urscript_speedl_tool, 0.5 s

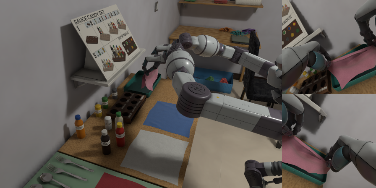R 115 608 1397, -32 94 12, -88 -34 34, 3, tips 20 41 151, 31 56 153, 6 73 152. L 47 606 1221, -32 94 11, 88 34 -33, 0, tips 24 -66 148, 30 -82 153, 7 -54 151. Base. Camera 768, 0 53 85, 100 0 0

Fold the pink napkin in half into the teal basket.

speedl(in_tool([0.000, -0.001, 0.036, 0.00, 0.00, 0.00]), a=5) # right
rq_move(255) # right
set_thumb([0.000, 0.000, 0.000]) # right
set_index([0.000, 0.000, 0.000]) # right
set_middle([0.000, 0.000, 0.000]) # right
speedl(in_tool([0.001, 0.001, 0.040, 0.01, 0.00, 0.00]), a=5) # left
rq_move(255) # left
set_thumb([0.000, 0.000, 0.000]) # left
set_index([0.000, 0.000, 0.000]) # left
set_middle([0.000, 0.000, 0.000]) # left
set_base([0.000, 0.000, 0.000])
